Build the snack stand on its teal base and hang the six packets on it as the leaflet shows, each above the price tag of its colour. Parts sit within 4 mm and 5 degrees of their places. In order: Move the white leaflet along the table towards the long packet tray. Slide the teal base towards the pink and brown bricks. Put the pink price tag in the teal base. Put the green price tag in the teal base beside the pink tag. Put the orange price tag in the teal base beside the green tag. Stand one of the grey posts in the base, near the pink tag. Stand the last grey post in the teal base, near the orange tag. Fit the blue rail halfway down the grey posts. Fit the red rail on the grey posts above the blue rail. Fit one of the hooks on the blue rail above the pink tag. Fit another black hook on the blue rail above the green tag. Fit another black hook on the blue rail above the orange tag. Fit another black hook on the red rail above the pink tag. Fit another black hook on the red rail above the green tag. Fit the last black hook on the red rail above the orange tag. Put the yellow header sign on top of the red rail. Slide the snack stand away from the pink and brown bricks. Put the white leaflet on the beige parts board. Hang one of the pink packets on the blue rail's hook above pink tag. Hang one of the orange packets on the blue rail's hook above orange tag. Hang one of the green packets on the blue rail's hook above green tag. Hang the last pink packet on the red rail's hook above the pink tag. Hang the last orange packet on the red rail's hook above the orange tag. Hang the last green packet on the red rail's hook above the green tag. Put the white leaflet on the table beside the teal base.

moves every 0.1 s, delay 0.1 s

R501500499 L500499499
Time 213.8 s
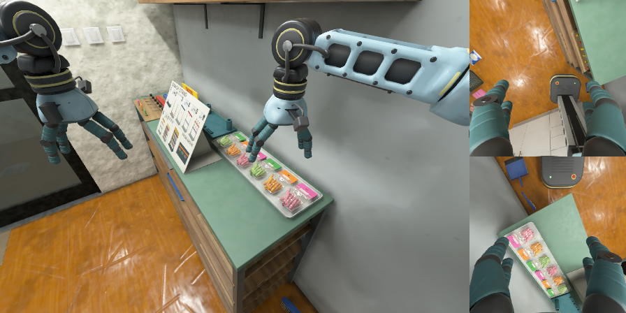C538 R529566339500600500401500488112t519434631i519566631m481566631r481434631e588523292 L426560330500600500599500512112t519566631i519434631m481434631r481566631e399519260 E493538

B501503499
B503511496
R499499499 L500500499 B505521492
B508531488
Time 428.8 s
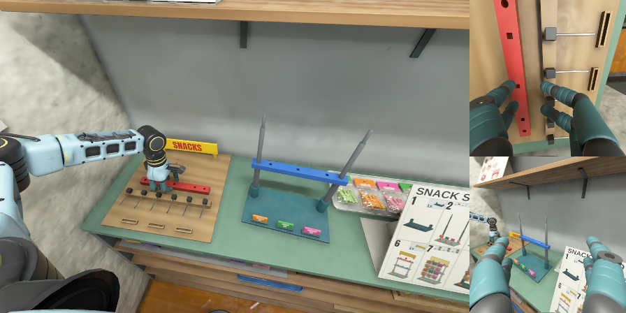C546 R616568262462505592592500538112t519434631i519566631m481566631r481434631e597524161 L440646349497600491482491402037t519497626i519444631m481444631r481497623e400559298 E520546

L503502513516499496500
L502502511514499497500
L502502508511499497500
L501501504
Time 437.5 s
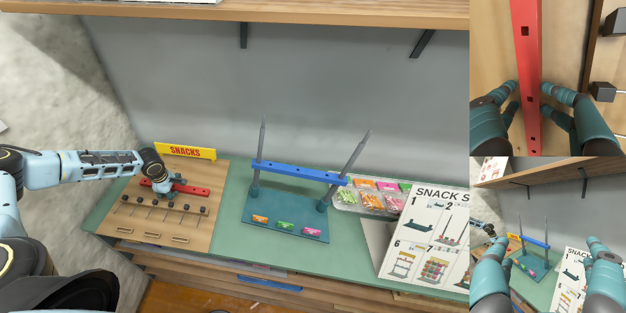C546 R616568262462505592592500538112t519434631i519566631m481566631r481434631e598524161 L441659353502599516482517403033t519497625i519447631m481447631r481496623e398562295 E520546

Li500513501m500514501
Li500512500m500511500r500499499
Lt499499499i500514500m500512500r500498498
Lt499498497i500516499m500514499r500497496
Lt499496496i500517499m500516499r500495495
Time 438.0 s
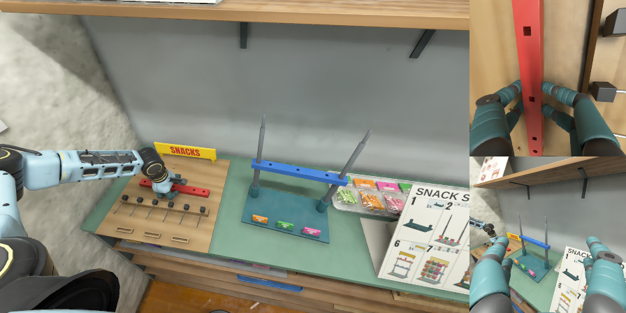C546 R616568262462505592592500538112t519434631i519566631m481566631r481434631e598524161 L441659353503599516482517403023t519498626i519459633m481458633r481497623e398562295 E520546

Lt499494496r500492494
Lt500491495i500516498r500489493
hold
hold
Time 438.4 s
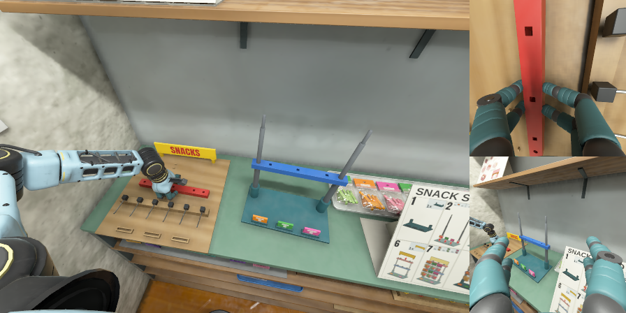C546 R616568262462505592592500538112t519434631i519566631m481566631r481434631e598524161 L441659353503599517482517403022t518498625i519460633m481460633r481498622e398562295 E520546

hold
hold
L499500500
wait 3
L499494499
L499487499
L500481499
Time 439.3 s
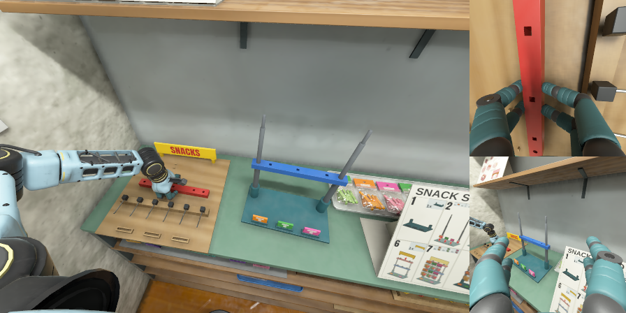C546 R616568262462505592592500538112t519434631i519566631m481566631r481434631e598524161 L441659353502599516482517403022t518498625i519460632m481459633r481497622e398562295 E520546

L501477499
L503467498
L509457497
L522452493
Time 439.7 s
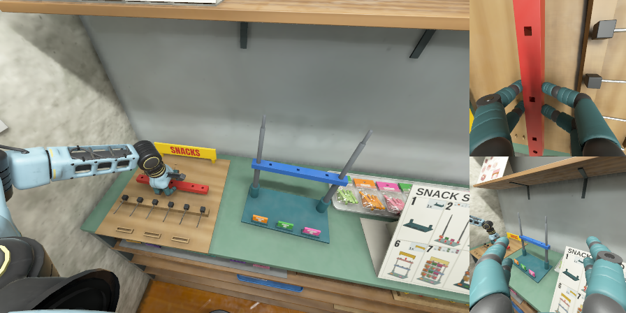C546 R616568262462505592592500538112t519434631i519566631m481566631r481434631e598524161 L441650353502599517482517403022t518498625i519460632m481459633r481497622e396559293 E520546

L536451489e501489504
L547453486500501500500e507489511
L553455484
L555456483500502500500
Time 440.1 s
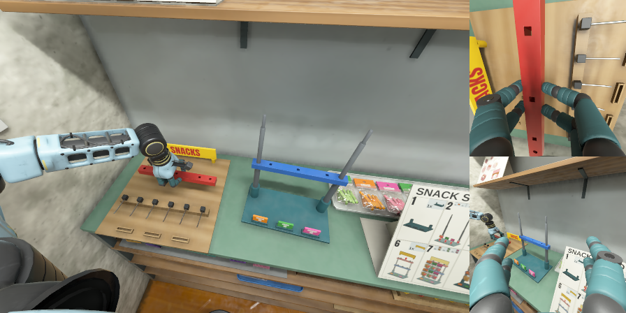C546 R616568262462505592592500538112t519434631i519566631m481566631r481434631e598524161 L452633350503598517482517403022t518498625i519460632m481459633r481497622e395555293 E520546

L556456483
L556456483
L556456482499501500500
L556456482
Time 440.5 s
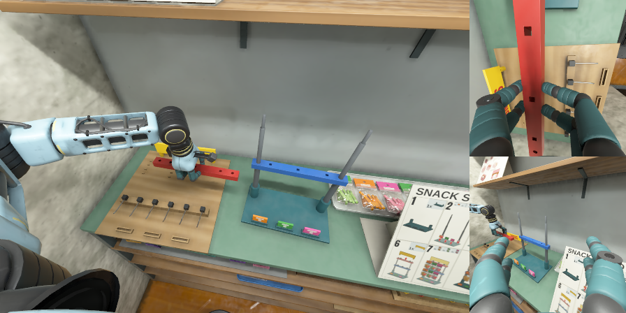C546 R616568262462505592592500538112t519434631i519566631m481566631r481434631e597524161 L472617344503598517481518403022t518498625i519460632m481459633r481497622e402553301 E520546

L556457483500502499500e540484527
L555457483e544481525
L555456483e546479522
L555456482500501500500
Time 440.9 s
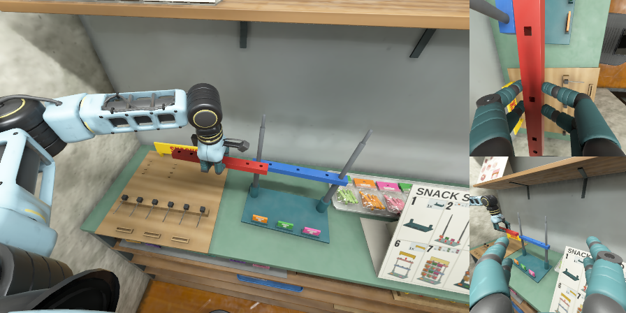C546 R616568262462505592592500538112t519434631i519566631m481566631r481434631e597524160 L492601339503598517479517404022t518498625i519460632m481459633r481497622e416548311 E520546

L555457483500502500500
L554457483
L554457483500502499500
L554456483
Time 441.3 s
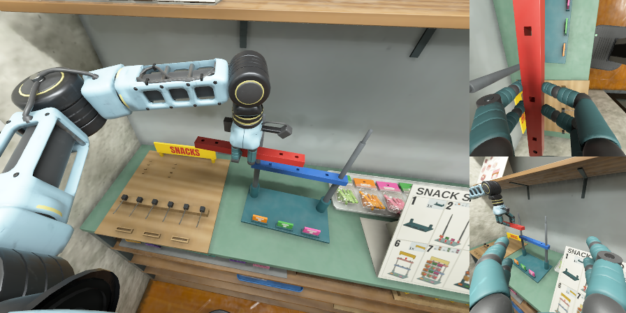C546 R616568262462505592592500538112t519434631i519566631m481566631r481434631e597524160 L513585333503599517478517404022t518498625i519460632m481459633r481497622e435540318 E520546

L554457483e557474495
L553458484501501499500
L550461488501501499500
L542470499
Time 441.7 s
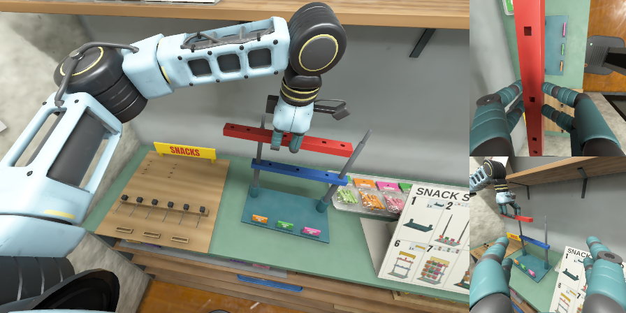C546 R616568261462505592592500538112t519434631i519566631m481566631r481434631e597524160 L533570327503599517476517404022t518498625i519460632m481459633r481497622e456531317 E520546

L532480511
L521491521501501499500
L513497524
L509500524
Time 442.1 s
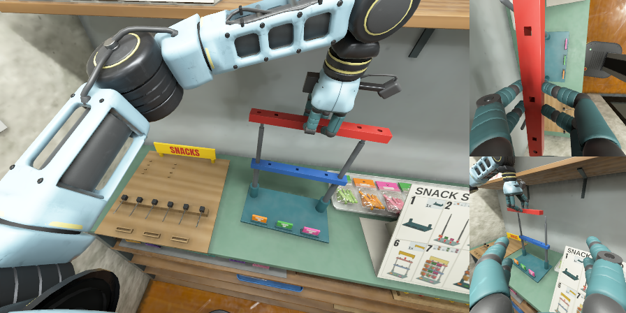C546 R616568262462505592592500538112t519434631i519566631m481566631r481434631e596524161 L546561330503599516476517404022t518498625i519460632m481459633r481497622e471527312 E520546

L507500521501500499500
L504500514
hold
hold
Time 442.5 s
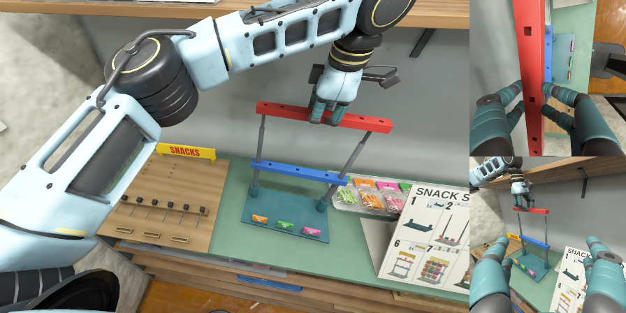C546 R616568261462505592592500538112t519434631i519566631m481566631r481434631e596524160 L550561337504599516475517405022t518498625i519460632m481459633r481497622e476528310 E520546

hold
hold
hold
hold
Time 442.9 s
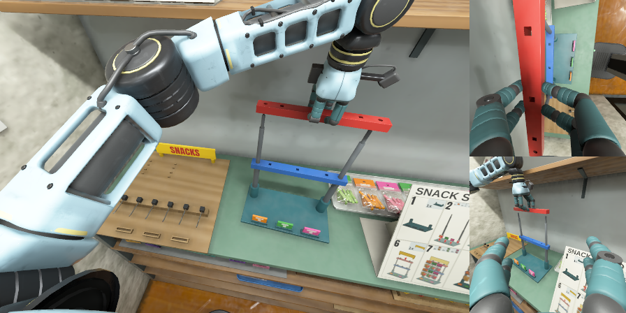C546 R616568262462505592592500538112t519434631i519566631m481566631r481434631e597524160 L550562337504598517475517405022t518498625i519460632m481459633r481497622e476528310 E520546

L499504503502499499500
L499508506
L498507505502499499500
hold
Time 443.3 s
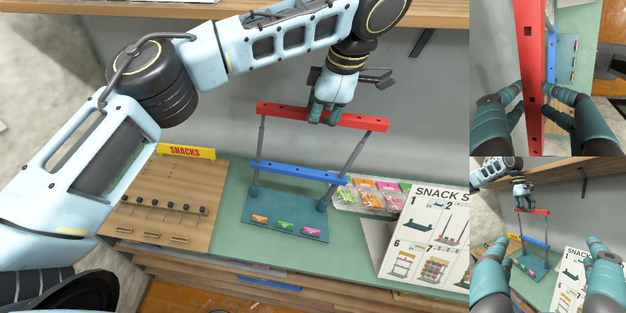C546 R616568262462505592592500538112t519434631i519566631m481566631r481434631e596524160 L550563339504598519476519405022t518498625i519460632m481459633r481497622e476529311 E520546

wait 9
L498499499
hold
hold
hold
L498501499500499500500
hold
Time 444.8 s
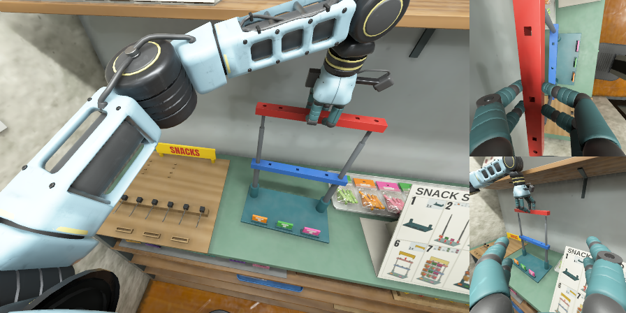C546 R616568262462505592592500538112t519434631i519566631m481566631r481434631e597524160 L550564339505598519477520405022t518498625i519460632m481459633r481497622e475529311 E520546

L498502499
L499503499
L499504499
L498505499
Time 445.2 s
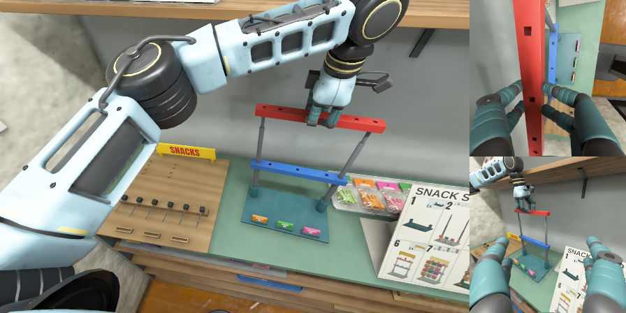C546 R616568262462505592592500538112t519434631i519566631m481566631r481434631e597524160 L550565339504598519477520405022t518498625i519460632m481459633r481497622e475530311 E520546

L498506499
L498506499
L498506499
L498506499
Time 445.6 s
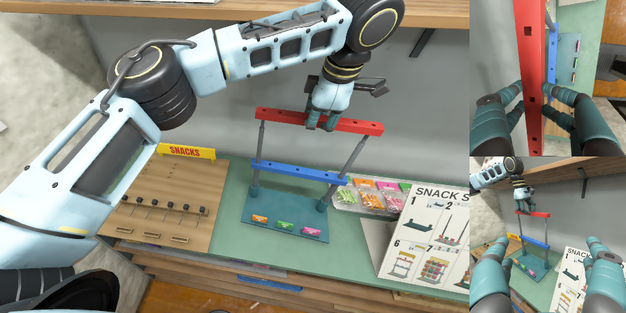C546 R616568262462505592592500538112t519434631i519566631m481566631r481434631e597524160 L550567339504598519477520405022t518498625i519460632m481459633r481497622e475531312 E520546

L498506499
L498505499
L498505499500500500500e500499500
L498505499
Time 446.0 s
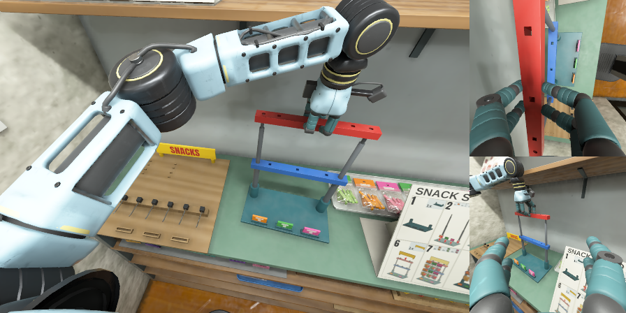C546 R616568262462505592592500538112t519434631i519566631m481566631r481434631e597524160 L550570339504598519477520405022t518498625i519460632m481459633r481497622e474532312 E520546

L498505499
L498506499
L499506499
L499506499
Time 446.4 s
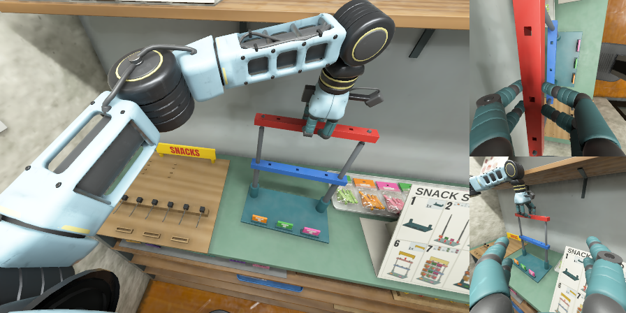C546 R616568262462505592592500538112t519434631i519566631m481566631r481434631e597524160 L550572339504598519477520405022t518498625i519460632m481459633r481497622e474532313 E520546

L499505499
L498505499
L498506499
L498505499
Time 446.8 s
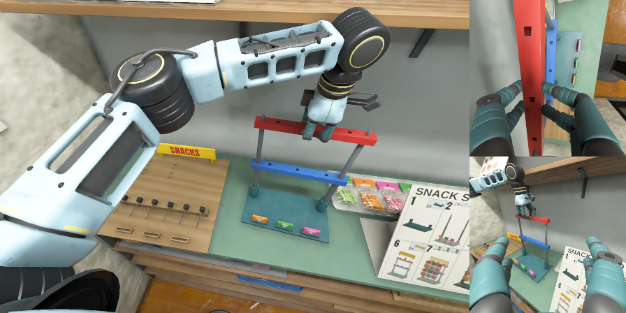C546 R616568262462505592592500538112t519434631i519566631m481566631r481434631e597524160 L550574339504598519477520405022t518498625i519460632m481459633r481497622e474533313 E520546

hold
hold
Lt500508505i500491500m500491500r500506505
Lt500516508i500487499m500487499r500507505
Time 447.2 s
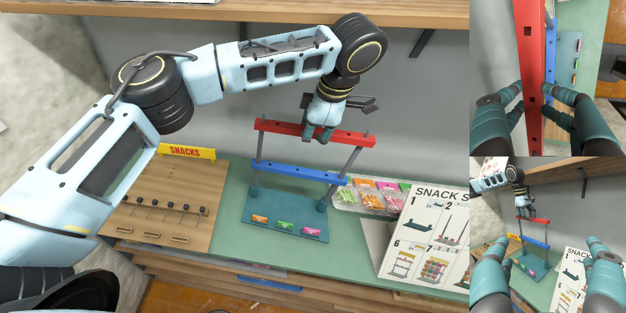C546 R616568262462505592592500538112t519434631i519566631m481566631r481434631e597524161 L550576339504598519477520405022t518498625i519459632m481459633r481497622e473534313 E520546

Lt500523509i500483497m500483497r500509505
Lt500511504i500486498m500486497r500506504
Lt500495498i500492499m500492499r500501501
Lt500487495i500498500m500499500r500498500
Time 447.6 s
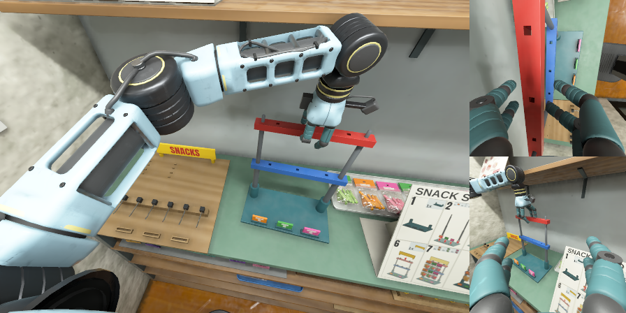C546 R616568262462505592592500538112t519434631i519566631m481566631r481434631e597524160 L550576339504598519477520405056t518516633i519444631m481443631r481505627e473534313 E520546

Lt500488496i500501501
Lt500493497r500497499
Lr500498500
Li500501500
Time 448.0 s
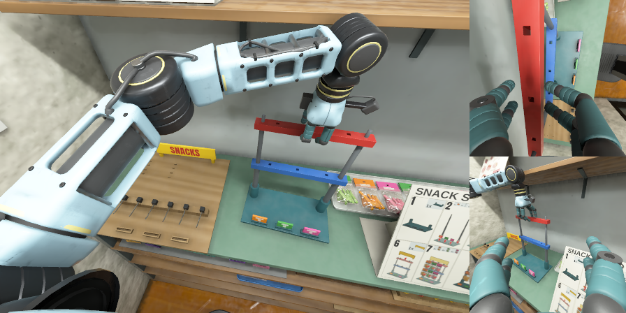C546 R616568262462505592592500538112t519434631i519566631m481566631r481434631e597524160 L550576339504598519477520405043t518502628i519443631m481443631r481502626e473534313 E520546

Lm500501500
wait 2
L498491498
L497483493
L493479480
L488483464
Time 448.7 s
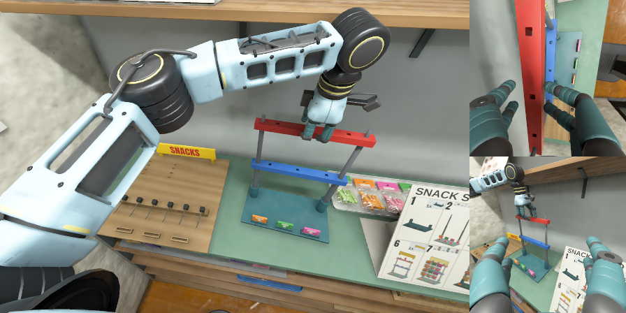C546 R616568262462505592592500538112t519434631i519566631m481566631r481434631e597524160 L550573338504598519477520405042t518502628i519444631m481444631r481501627e473533313 E520546

L480493450e479491504
L471505442
L458522451
L448534464
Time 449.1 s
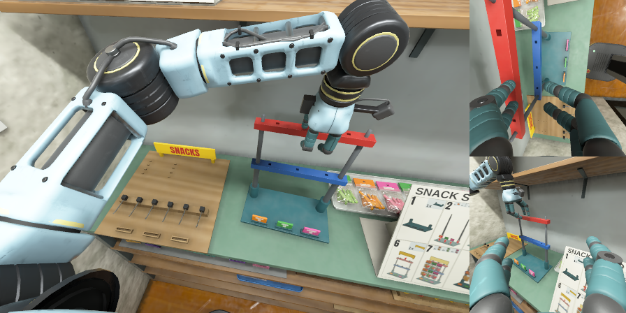C546 R616568262462505592592500538112t519434631i519566631m481566631r481434631e596524160 L544570323505598520477521405042t518502628i519444631m481444631r481501627e466530315 E520546

L443543476
L444544482
L453537486
L465528489
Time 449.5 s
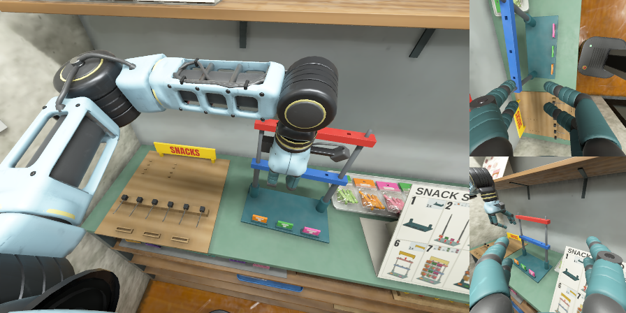C546 R616568262462505592592500538112t519434631i519566631m481566631r481434631e597524160 L526583312505598520477521405042t518502628i519444631m481444631r481501627e449536318 E520546

L480516493
hold
L496502499499500501500
hold
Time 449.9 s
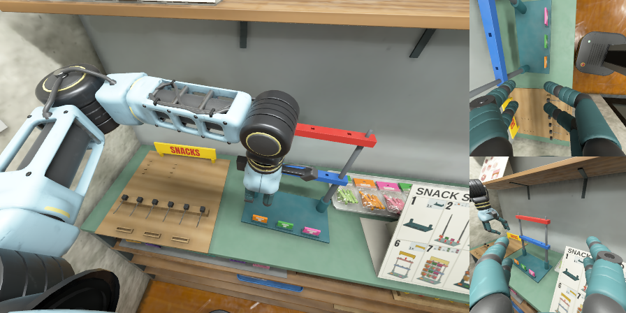C546 R616568262462505592592500538112t519434631i519566631m481566631r481434631e597524161 L518591310505598520477520405042t518502628i519444631m481444631r481501627e441540319 E520546

L498500499
L498499499
R498495499e501495500 L499495499e501492500
R499487499e501488500 L499488499e500485500
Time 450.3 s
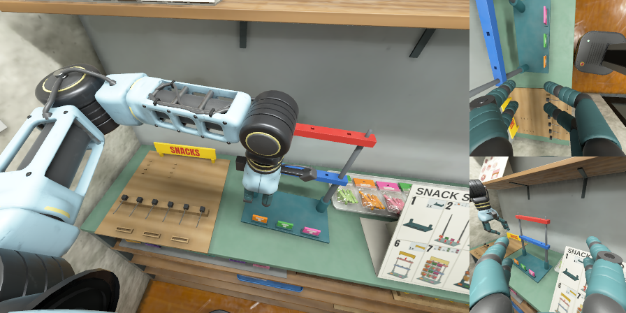C546 R616568262462505592592500538112t519434631i519566631m481566631r481434631e597524161 L517591310504598519477519405042t518502628i519444631m481444631r481501627e441540319 E520546

R499479499e501479500 L499479499e500477500
R498472499e499474500 L498472499e500473500
R498466499e497471500 L498467499e500471499
R498469499e498473500 L498470500e500473500
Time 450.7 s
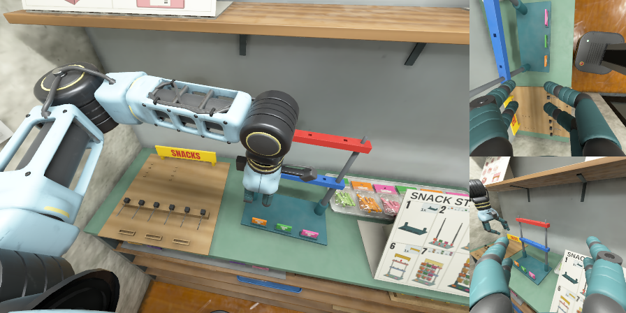C546 R616568262462505592592500538112t519434631i519566631m481566631r481434631e597524160 L517591309504598519477519405042t518502628i519444631m481444631r481501627e441539319 E520546

R498472499e500474500 L499472500e501475500
R498475500e501475500 L499474500e501475500
R499475500e501475501 L499475499e500475500
R499479500e502478501 L499479499e500477500
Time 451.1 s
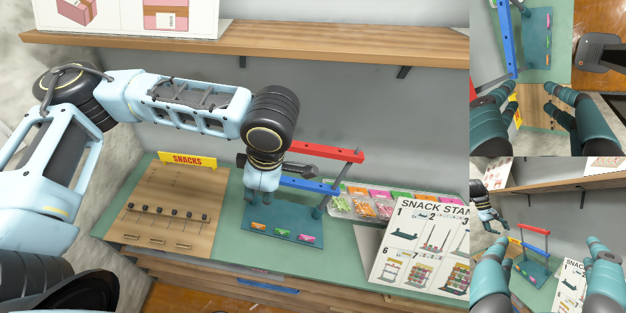C546 R616567262462505592592500538112t519434631i519566631m481566631r481434631e596523160 L517589310504598519477519405042t518502628i519444631m481444631r481501627e441539319 E520546

R499486499e504483501 L498487499e500483501
hold
hold
hold
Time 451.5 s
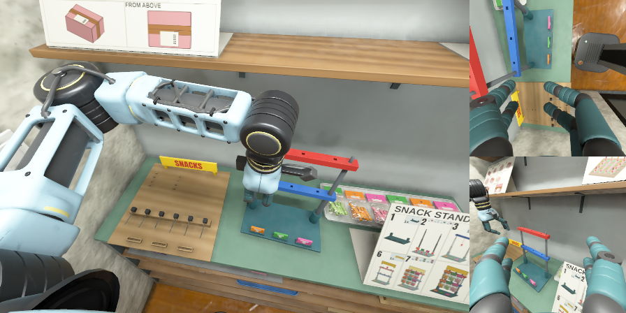C546 R616569262462505592592500538112t519434631i519566631m481566631r481434631e597524161 L517591310504598519477519405042t518502628i519444631m481444631r481501627e441540319 E520546

hold
hold
B500500499
B498502491
B495504478
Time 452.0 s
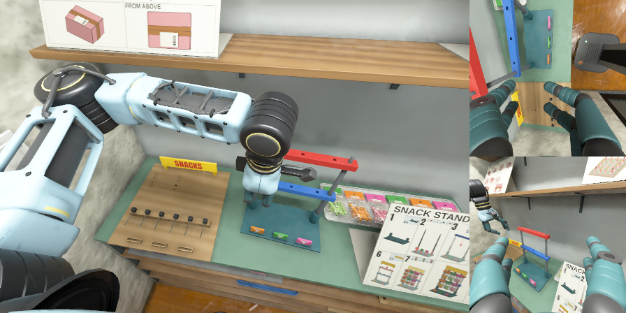C546 R616569262462505592592500538112t519434631i519566631m481566631r481434631e597524161 L517591310504598519477519405042t518502628i519444631m481444631r481501627e441540318 E520546

R497498498 B491506464
B488509452
B486512442
B485513434
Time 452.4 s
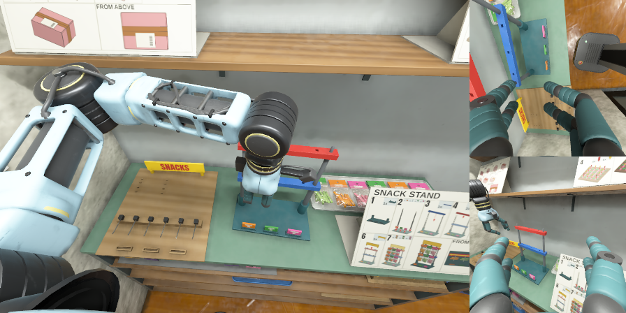C546 R616569261462505592592500538112t519434631i519566631m481566631r481434631e598524163 L517591309504598519477519405042t518502628i519444631m481444631r481501627e439539317 E520546

B484513429
B483514427
B483514429
B485513434
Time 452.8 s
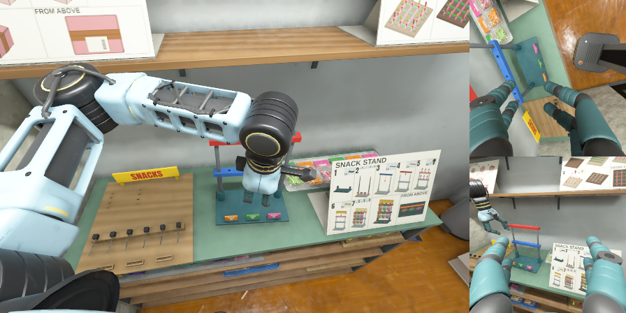C546 R616569262462505592592500538112t519434631i519566631m481566631r481434631e599524164 L517591310504598519477519405042t518502628i519444631m481444631r481501627e439540318 E520546

L498499499 B487511442
B489509452
B491507464
B494504477
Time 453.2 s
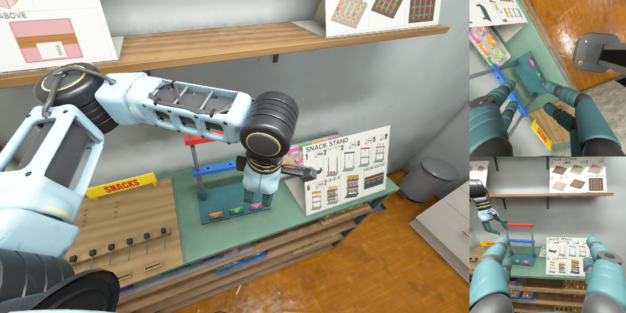C546 R616568262462505592592500538112t519434631i519566631m481566631r481434631e599524163 L517591310504598519477519405042t518502628i519444631m481444631r481501627e440540319 E520546

hold
hold
hold
hold
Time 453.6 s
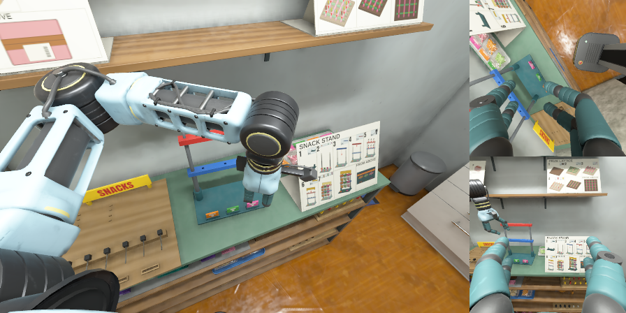C546 R616568262462505592592500538112t519434631i519566631m481566631r481434631e597524161 L517591310504598519477519405042t518502628i519444631m481444631r481501627e441540319 E520546

hold
hold
E504500
E522503
